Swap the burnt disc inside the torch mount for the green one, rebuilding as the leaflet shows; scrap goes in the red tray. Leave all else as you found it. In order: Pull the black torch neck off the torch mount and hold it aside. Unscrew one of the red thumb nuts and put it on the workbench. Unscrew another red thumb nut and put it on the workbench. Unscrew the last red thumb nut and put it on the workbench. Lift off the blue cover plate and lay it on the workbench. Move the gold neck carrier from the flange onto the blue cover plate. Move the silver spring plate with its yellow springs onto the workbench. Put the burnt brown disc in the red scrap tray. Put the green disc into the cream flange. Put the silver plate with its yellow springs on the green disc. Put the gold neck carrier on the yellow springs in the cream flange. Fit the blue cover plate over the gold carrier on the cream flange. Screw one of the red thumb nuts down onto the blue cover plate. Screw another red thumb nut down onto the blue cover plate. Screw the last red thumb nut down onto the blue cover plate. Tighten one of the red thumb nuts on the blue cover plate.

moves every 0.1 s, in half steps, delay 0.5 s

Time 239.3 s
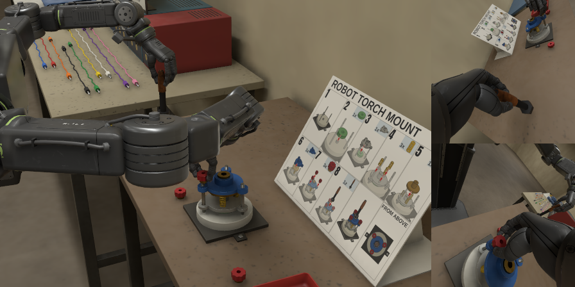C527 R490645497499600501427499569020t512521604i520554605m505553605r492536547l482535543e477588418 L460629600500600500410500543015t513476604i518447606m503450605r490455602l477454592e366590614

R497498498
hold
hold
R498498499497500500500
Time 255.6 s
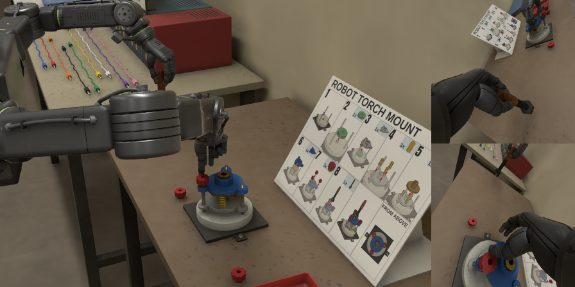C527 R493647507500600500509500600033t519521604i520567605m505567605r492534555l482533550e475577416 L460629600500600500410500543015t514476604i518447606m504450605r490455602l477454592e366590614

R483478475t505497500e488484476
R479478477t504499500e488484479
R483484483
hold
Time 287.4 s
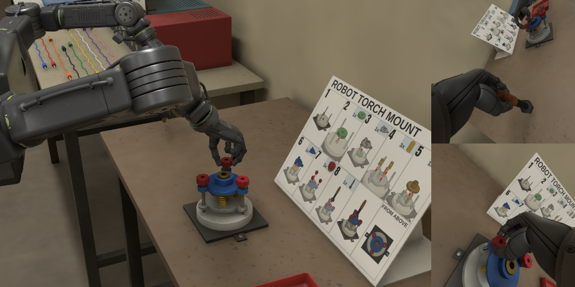C527 R504646514500600500596500529020t513521605i520554606m505553606r491536547l481535542e476569438 L460630600500600500410500543015t512476605i519448606m503449605r490455602l477454592e366590614

R498496499500446500500t500498500i500502500m500502500e499500467
R500502497500428500500t500496500i500503500m500503500
R500506497500428500500t500492500i500509500m500510499r500498502l500499503
R508506496501448498500i500509500m500510499r500499503
R516504499t500496499r500498506l501499505
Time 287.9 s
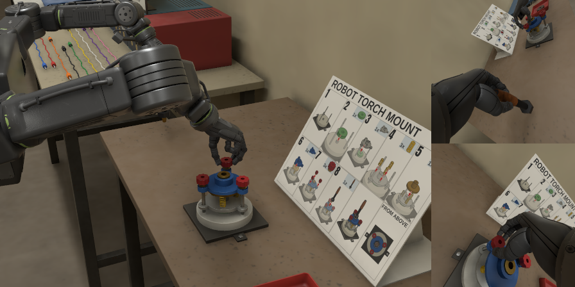C527 R504645514500600500596500529024t513519605i520556606m505555606r491536547l481535542e476569438 L460629600500600500410500543015t513476605i518447606m503449605r490455602l477454592e366590614

R514504508t500499500l501499502
R505504516m501501500r500500502l500500501e502502524
R495504524r500500502l500500501
R491500526t500503500l500500502
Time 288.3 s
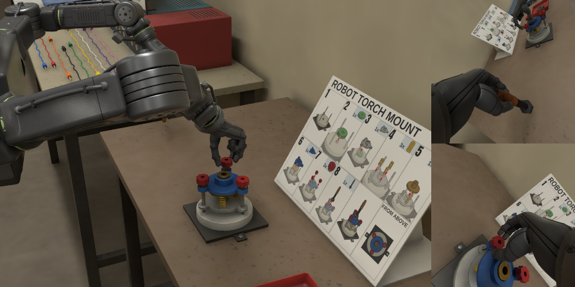C527 R504645514500600499578501562032t513515605i520560606m505560606r491536547l481535543e476569431 L460629600500600500410500543015t513476605i518447606m503450605r490455602l477454592e366590614

R494500528t502505500
R503498530t503508500r500500502
R514498525t503511500l501500501
R525498516t501513499
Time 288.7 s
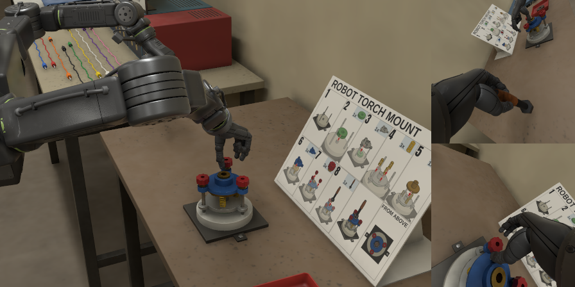C527 R506646515500600500571500571043t513511605i520567606m505567605r491534553l482533547e476571431 L460629600500600500410500543015t513476605i518447606m503450605r490455602l477454592e366590614

R530500503t499513499
R531500488t496510499
R525500476t494505499
R518498469t494500500
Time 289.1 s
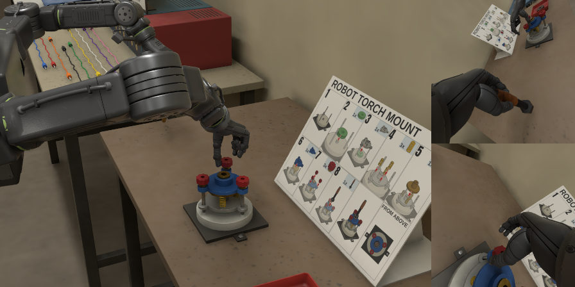C527 R505647520500600500571500571050t511504605i520567606m506567605r491534554l482533549e476571436 L460629599500600500410500543015t513476605i518447606m503450605r490455602l477454592e366590614

R505498466t495496500
R494498468500500500500t496494501e498494479
R482498474t498493501e497490483
R474500481t500493501e497490488
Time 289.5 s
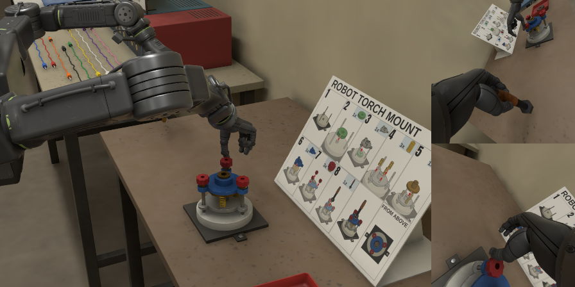C527 R509647523500600500571500571038t518516604i520567606m506567605r491534556l482533550e477572438 L460630600500600500409500543015t513476605i518447606m503450605r490455602l477454592e366590614

R468500494t501493501
R468498504t503495500
R471498516t505495500
R479498525t507498500 Lt501486496i499513496m500502499
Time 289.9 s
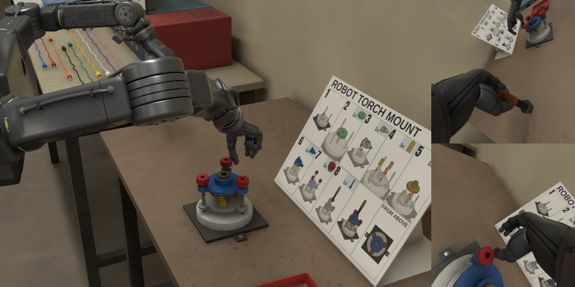C527 R512647518500600500571500571035t510519603i520567606m506567605r491534556l482533550e477572434 L460629599500600500410500543015t513476605i518447606m503450605r490455602l477454592e366590614

R489498532t508501501
R502498531t508505501
R514498525t507508501
R524498515t504511500
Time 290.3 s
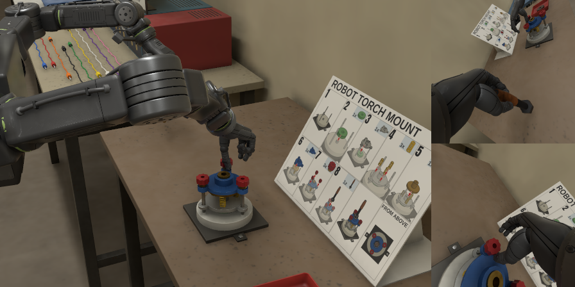C527 R508647516500600500571500571042t507512604i520567606m506567605r491534556l482533550e476571432 L460629599500600500410500543015t513476605i518447606m503450605r490455602l477454592e366590614

R529498501t500510500
R530498490t497508500
R525498479t494505500
R517500470t492501500e501500486 Lt503485496
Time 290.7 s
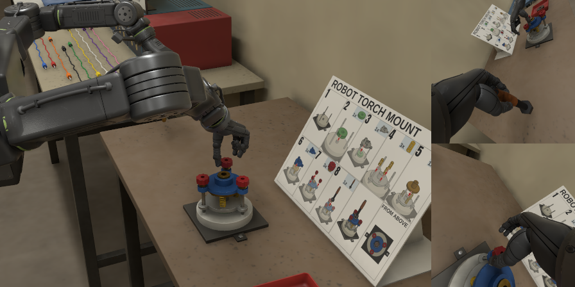C527 R505647520500600500571500571051t513503604i520567606m506567605r491534556l482533550e476571436 L460629599500600500410500543015t512476605i519448606m503450605r490455602l477454592e366590614

R506500465t491497500e499496477
R494500464t491494500e498492476
R481500471t493491500
R473500480t496489500
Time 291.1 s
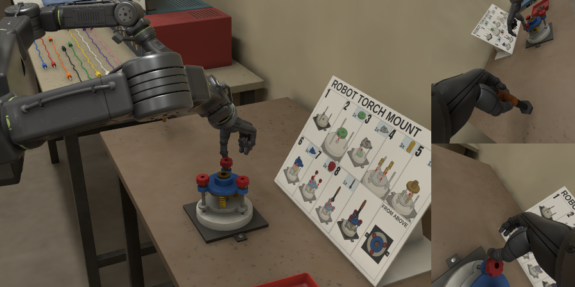C527 R510647523500600500571500570039t521515605i520567606m506567605r491534556l482533550e477572438 L460630600500600500410500543015t512476605i519448606m503450605r490455602l477454592e366590614

R469498495t499492500
R469500505t502494500
R474500515t504496500
R481498523t505499500
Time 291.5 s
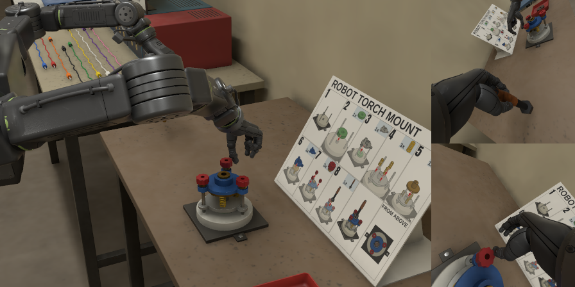C527 R512646518500600500571500570033t512521604i520567606m506567605r491534556l482533550e476572434 L460630600500600500410500543015t513476605i519447606m503450605r490455602l477454592e366590614

R490498527t506502501
R501498528t507506501
R515498523t506509501
R524498515t504512500
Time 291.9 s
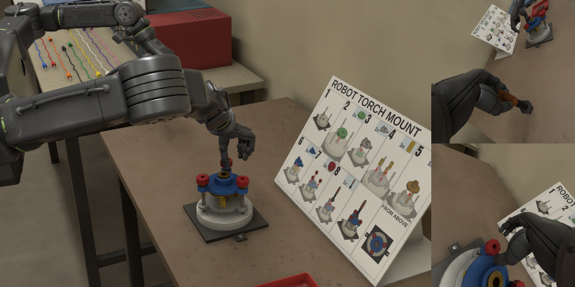C527 R508647516500600500571500570044t507510604i520567606m506567605r491534556l482533550e476571432 L460629599500600500410500543015t513476605i519447606m503450605r490455602l477454592e366590614

R530500503t501513500
R532500491t497512499e500504503
R527500477t494508500e500500493
R520498470t492503500
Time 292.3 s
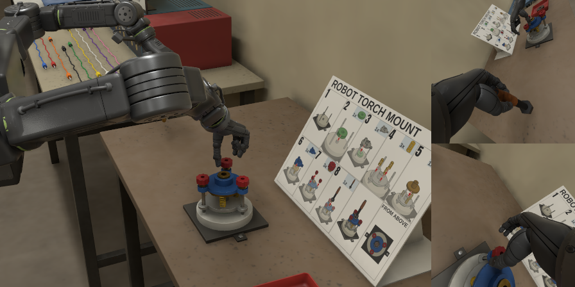C527 R505647520500600500571500571052t512502604i520567606m506567605r491534556l482533550e476571436 L460629599500600500410500543015t513476605i519447606m503450605r490455602l477454592e366590614

R506500465t492499500
R493500465t494495500
R483500473t496493500
R474498481t499492501
